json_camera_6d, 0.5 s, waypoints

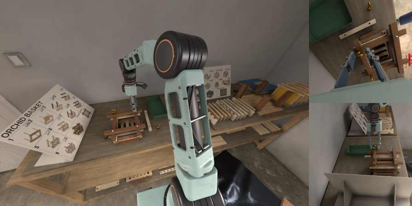R -136 24 695, 0 77 64, 10 64 -76, 42. Base. Camera 630, 0 -77 -64
{"arm": {"position": [-0.136, 0.024, 0.695], "rotation": [0.995, -0.063, 0.082, 0.103, 0.638, -0.763], "gripper": 0.042}, "base": [0.000, 0.000, 0.000]}

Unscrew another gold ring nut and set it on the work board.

{"arm": {"position": [-0.136, 0.025, 0.695], "rotation": [0.478, 0.561, -0.675, -0.878, 0.303, -0.371], "gripper": 0.042}, "base": [0.000, 0.000, 0.000]}
